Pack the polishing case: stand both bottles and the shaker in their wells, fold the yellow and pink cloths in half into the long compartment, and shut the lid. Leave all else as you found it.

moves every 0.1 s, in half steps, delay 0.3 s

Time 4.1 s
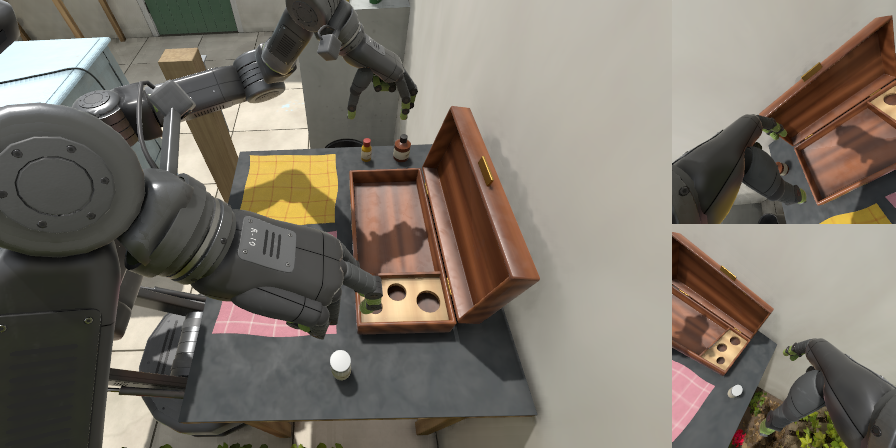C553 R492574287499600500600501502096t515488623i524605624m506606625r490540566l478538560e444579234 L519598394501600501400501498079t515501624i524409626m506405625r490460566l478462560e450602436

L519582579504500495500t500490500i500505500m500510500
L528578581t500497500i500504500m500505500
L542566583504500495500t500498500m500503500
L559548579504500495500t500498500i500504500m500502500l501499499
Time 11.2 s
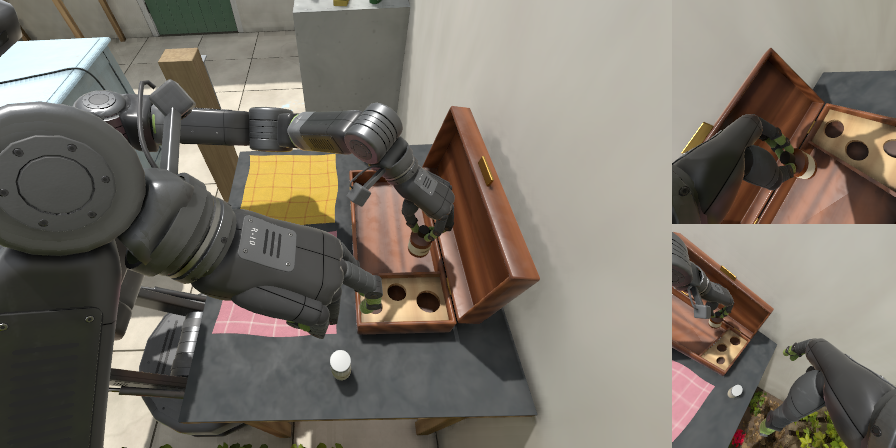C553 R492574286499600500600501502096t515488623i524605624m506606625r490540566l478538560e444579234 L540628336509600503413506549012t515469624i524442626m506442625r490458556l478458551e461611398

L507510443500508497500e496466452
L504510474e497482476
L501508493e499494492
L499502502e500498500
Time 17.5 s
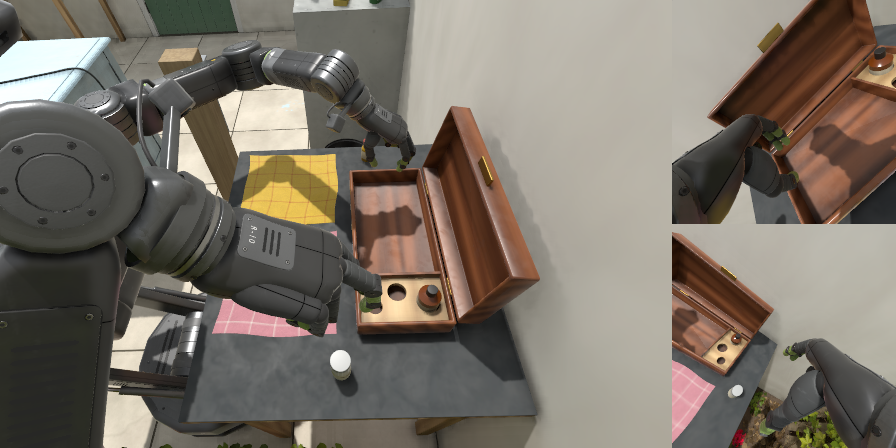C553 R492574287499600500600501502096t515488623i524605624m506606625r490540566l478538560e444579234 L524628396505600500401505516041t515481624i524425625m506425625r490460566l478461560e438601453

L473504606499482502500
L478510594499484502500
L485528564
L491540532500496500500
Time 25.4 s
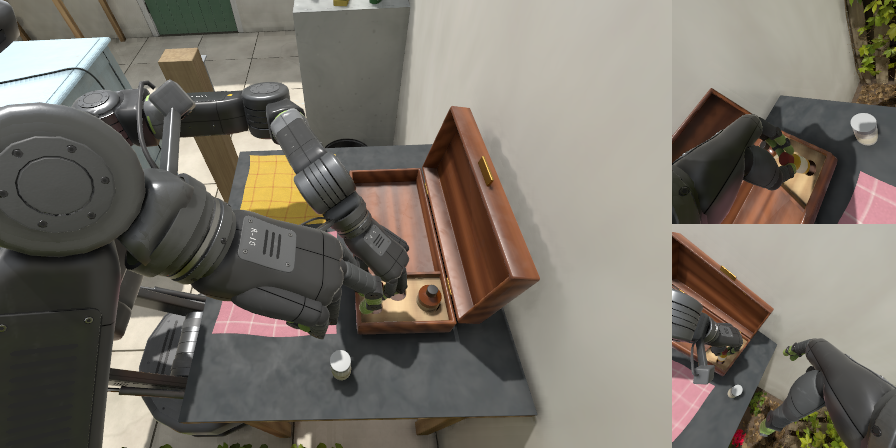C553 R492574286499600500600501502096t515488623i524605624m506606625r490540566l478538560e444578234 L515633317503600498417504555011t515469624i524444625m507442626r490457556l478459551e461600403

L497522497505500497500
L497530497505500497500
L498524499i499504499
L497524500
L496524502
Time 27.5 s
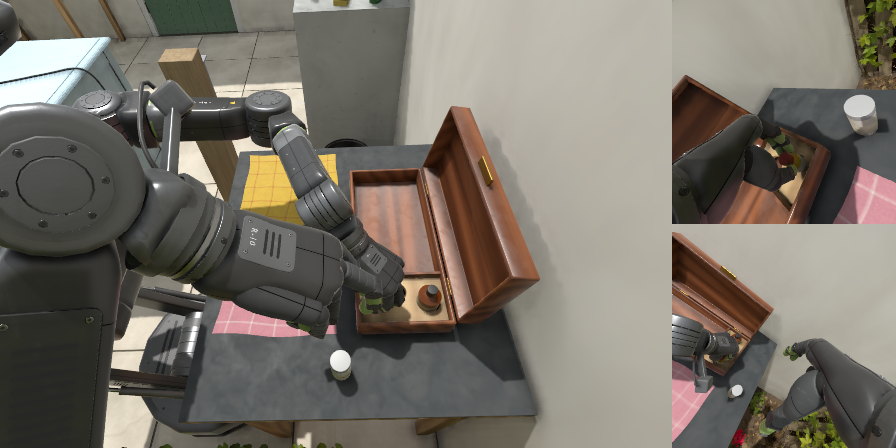C553 R492574286499600500600501502096t515488623i524605624m506606625r490540566l478538560e444579234 L515645317505600501417504555024t515475625i524437625m507435626r490458557l478459552e461606403

Lr500500504l500500503
Ll500500502
Lr500500502l500500502
Lr500500502
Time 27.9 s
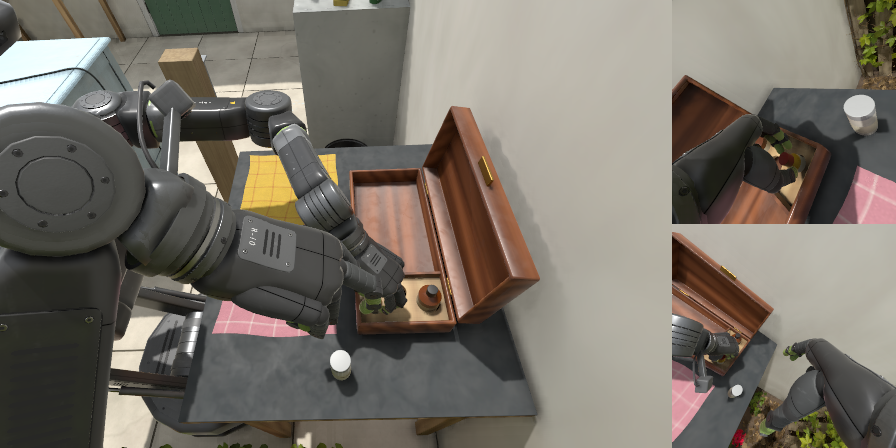C553 R492574286499600500600501502096t515488623i524605624m506606625r490540566l478538560e444579234 L515645317505600501417504555026t515474625i524433625m507433626r490459563l478460557e461606403

hold
R497502503t500503501i500494501m500497500 L497492503t499502500i500498500m500498500r500501501
R502524504t500508501i500489501m500492500e487506484 L497464503t499507500i500492500m500493500
R505550504t500512501i500486501m500488500e475506471 L496434507t500513500i500487500m500487500r500501501
R506576505500500497500t500511501i500488500m500488500e464508459 L485422530500496500500t500516500i500483500m500484500
R506590505t500512500i500489500m500488500e470522458 L472432560500494500500t500518500i500482500m500482500
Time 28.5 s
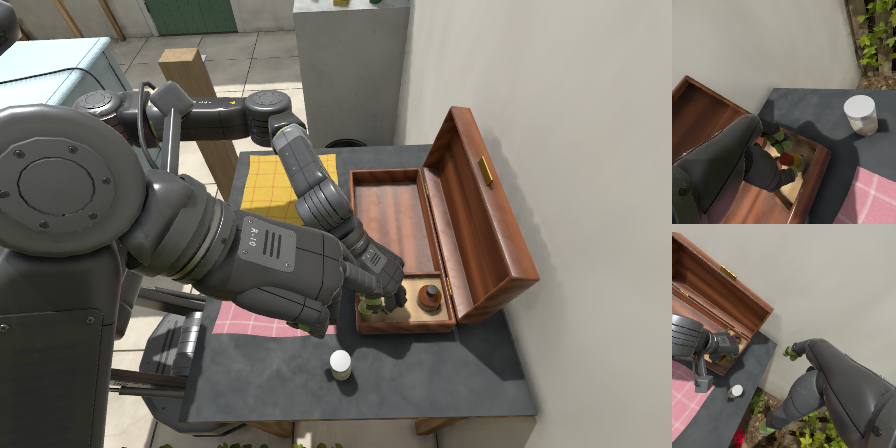C553 R492576287499600500600501502095t515491624i524599625m506603625r490540566l478538560e444579233 L515643317505600501417503555030t515476625i524431625m507431626r490459566l478461559e461605403

R509598508t500512500i500496500m500488500e478534468 L460454590499490502500t500518500i500482500m499482500
R511602509500500497500i500496500m500495500 L455484606499488502500t500518499i500482499m499482499
R511600509t500504500i500497500m500495500 L454500613500488503500t500516498m500484499
R510600506t500503500i500498500l501501499 L454502613500488503500
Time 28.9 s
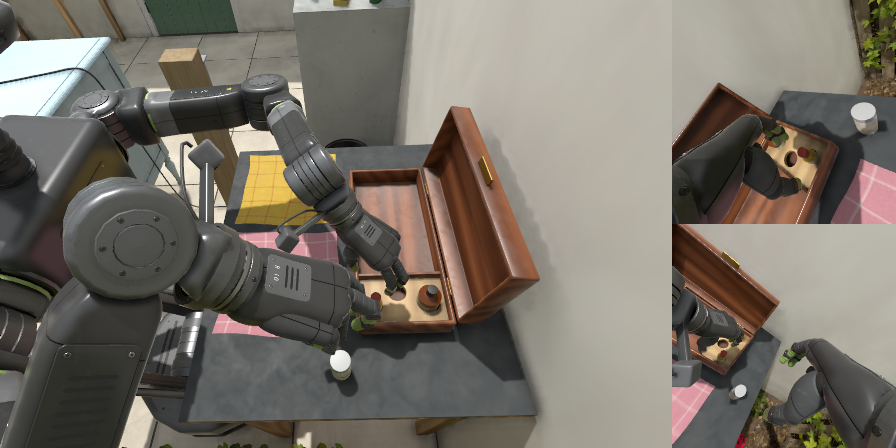C553 R494596287501600500600499502063t515508625i524586626m506586625r490540566l478538560e438583225 L509630329505600500414504551078t515499625i524406626m506406626r490460566l478461559e460598413

R509600505501500498500t500513499i499493500m500492499r500500498l501501498 L451500610500488503500i500496499e455502599
R506600505t500502500i500499500m500499500r500500499l501500500e493554489 L449502612500488503500m500499500e447502599
R506592505500500497500t500498500r500500501 L449502612500488503500e440502598
R505586504r500500501l500500501 L450504615500486503500
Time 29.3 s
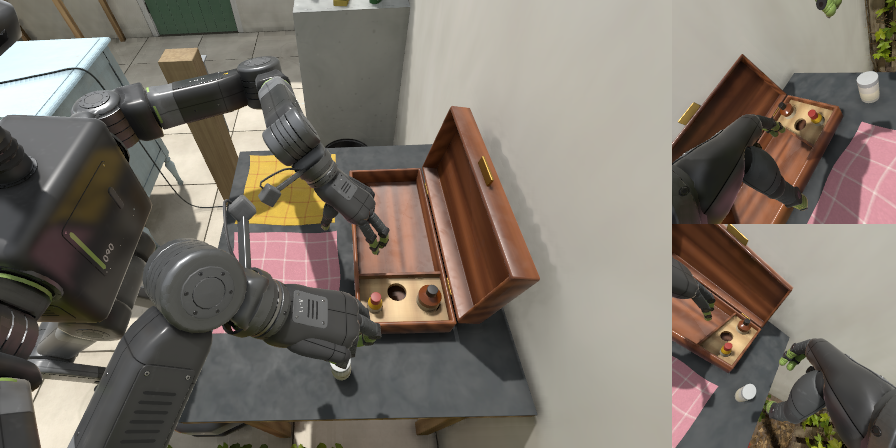C553 R497614289502600500600498502054t515513624i524582626m506582625r490540566l479539559e436592222 L501630348504600500411504545096t515512623i524397625m507394625r490460566l478461559e452600433

R505568504 L451502613500488503500
R500554503 L451500613500488503500
R499530502 L451500613500488503500
L451500613500488503500
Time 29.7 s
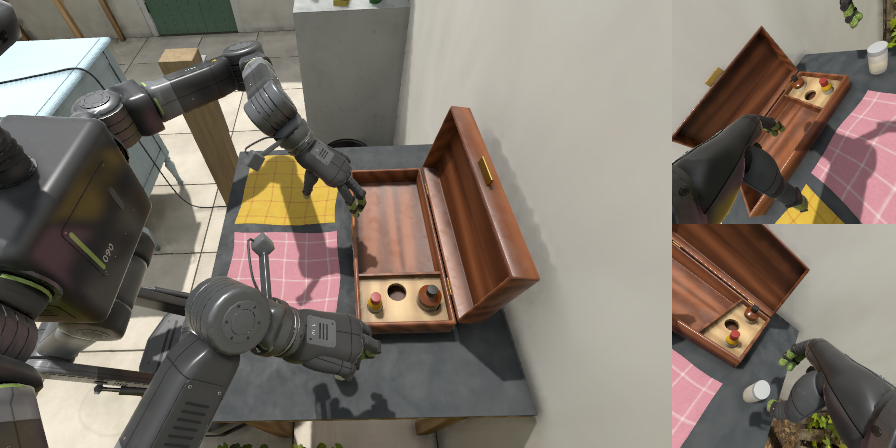C553 R498631289503600500600497503055t515512624i524582626m506582625r490540566l479539560e435601221 L492631370503600500407503537096t515512623i524395624m506394625r490460566l478461559e439601452

L451502610500488503500
L451500610500488503500
R498498499 L452502612500486503500
L452500612500486503500
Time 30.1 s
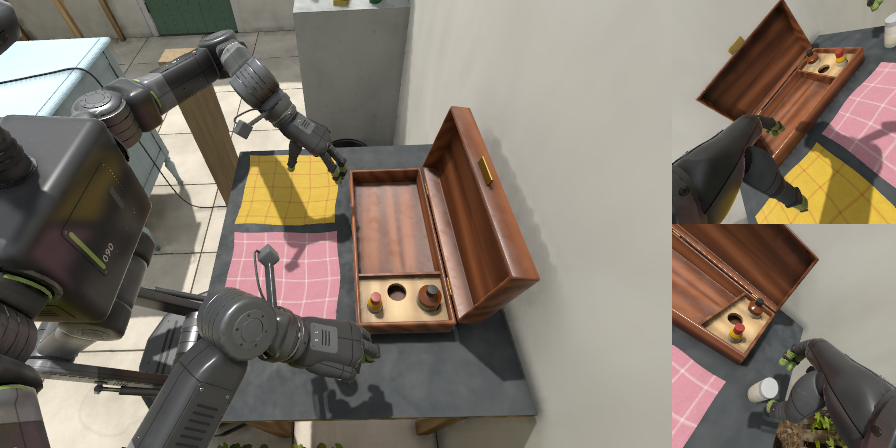C553 R498635289503600500600497502056t515511624i524582626m506582625r490540566l479539560e434603220 L482631392502600500404502529096t515512623i524395624m506394625r490460566l478461559e419601467

L452500609500488503500
L452502606499488502500
L458520593500490500500
L466540574502492501500
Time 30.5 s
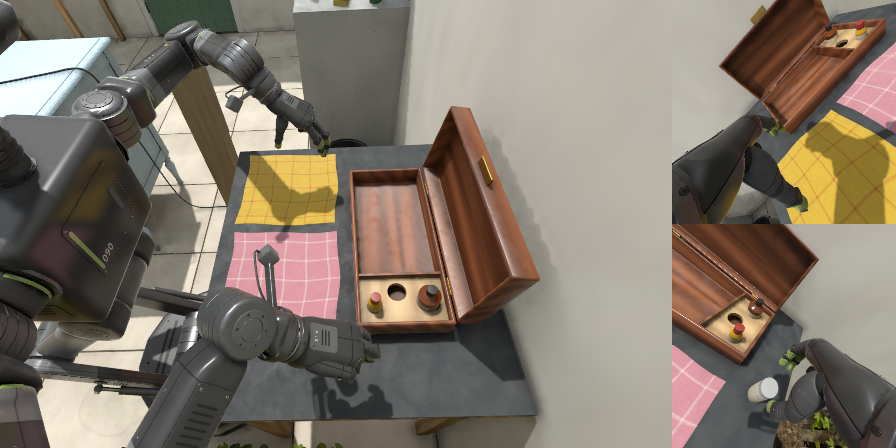C553 R498635289503600500600497502056t515511624i524582626m506582625r490540566l479539560e434603220 L472632415501600500402501520096t515512623i524395624m506394625r490460566l478461559e394600476

L481554541
L493552518
L497536503500500500500
hold
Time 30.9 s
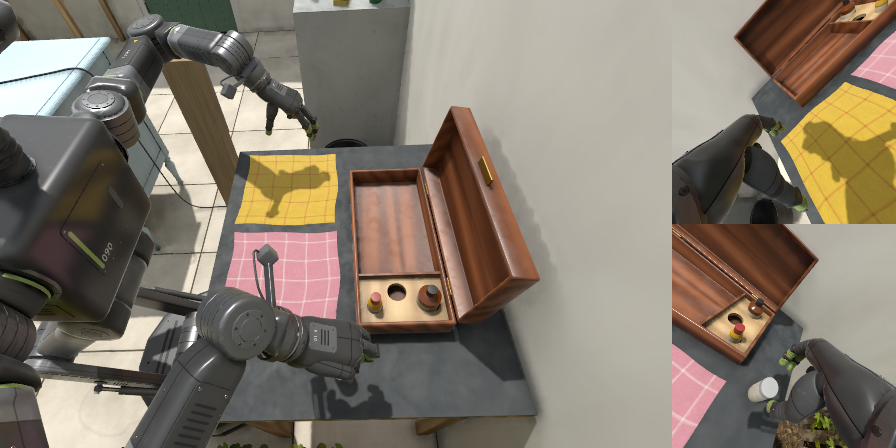C553 R498635289503600500600497502056t515511624i524582626m506582625r490540566l479539560e434603220 L465640430500600500401500515096t515512623i524395624m506394625r490460566l478461559e376597477

hold
hold
hold
L501498498
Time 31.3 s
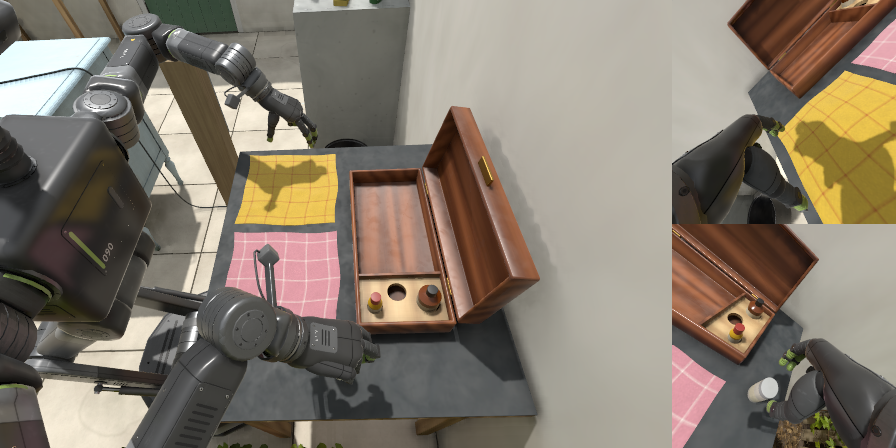C553 R498635289503600500600497502056t515511624i524582626m506582625r490540566l479539560e434603220 L465643430500600500401500515096t515512623i524395624m506394625r490460566l478461559e374596477

R498498499 L504498495
hold
hold
R500498497
hold
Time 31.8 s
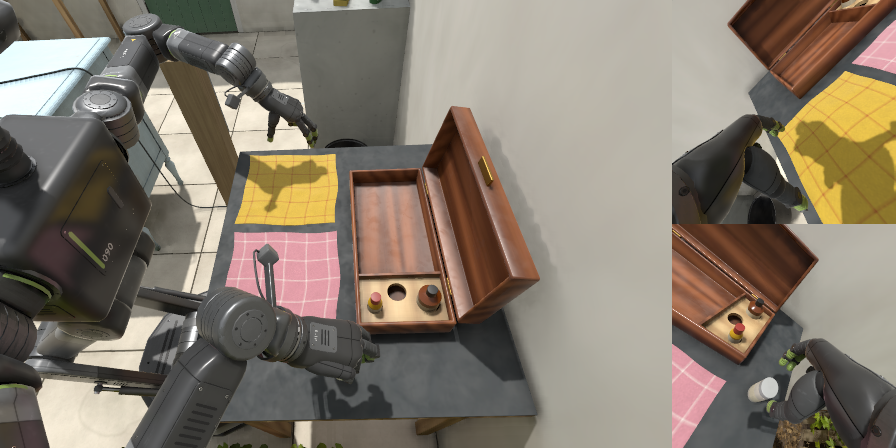C553 R498635289503600500600497502056t515511624i524582626m506582625r490540566l479539560e434603220 L465643430500600500401500515096t515512623i524395624m506394625r490460566l478461559e375597477

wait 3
R498514499
R498532499
R500544500
R501544498
R501540498
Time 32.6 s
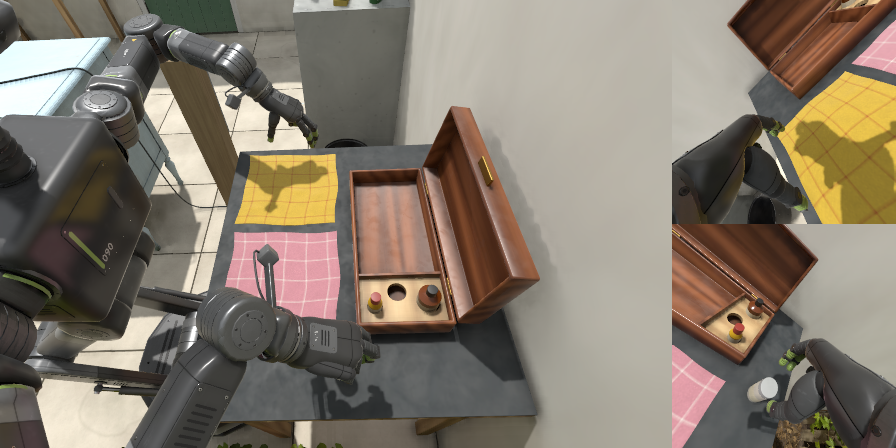C553 R498637289503600500600497502056t515511624i524582626m506582625r490540566l479539560e434604220 L465643430500600500401500515096t515512623i524395624m506394625r490460566l478461559e375597477

R500534497
R498520499
hold
hold
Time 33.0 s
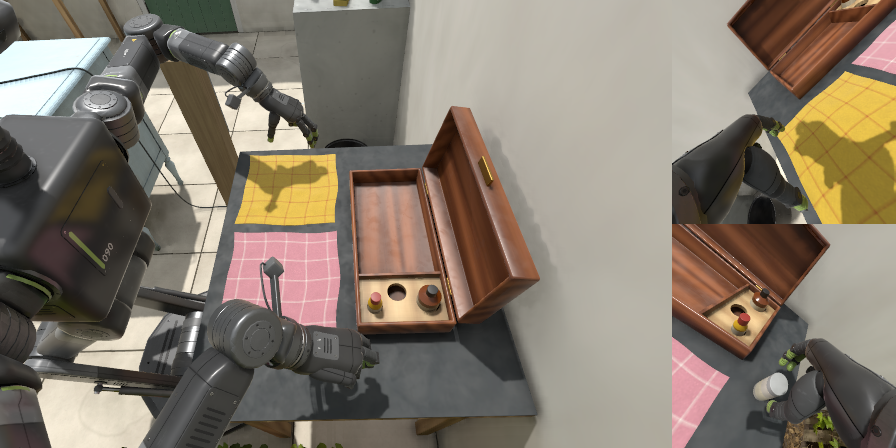C553 R498645289503600500600497502056t515511624i524582626m506582625r490540566l479539560e433607220 L465643430500600500401500515096t515512623i524395624m506394625r490460566l478461559e375597477

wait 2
Rt500504500i500497500m500497500
Rt500506500i500495500m500495500
hold
Rt500505500i500495500m501495500
Rt500504500i500495500m501495500
